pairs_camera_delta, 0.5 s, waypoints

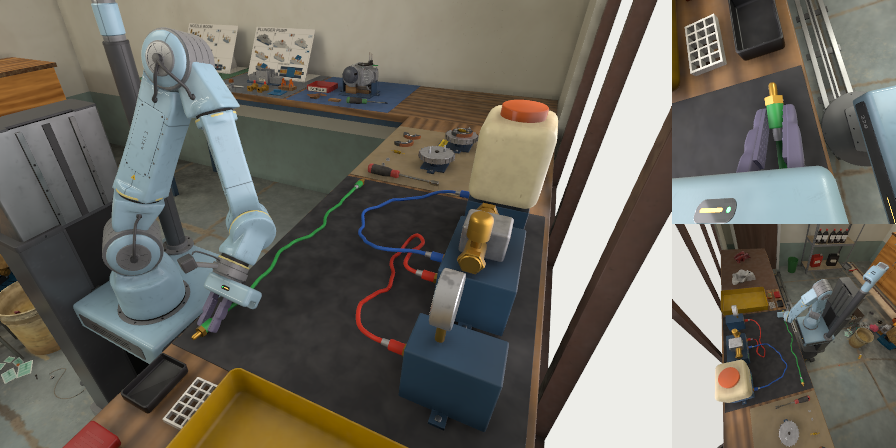R -241 179 708, -38 90 -20, -86 -27 44, 16. Base. Camera 1405, -1 -83 -55

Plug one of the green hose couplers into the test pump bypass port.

position x=+45 y=-93 z=-35 rotation rx=+1.6 ry=-10.4 rz=-7.9 grip=-16 | base forward=+0 left=+0 turn_left=+0.0
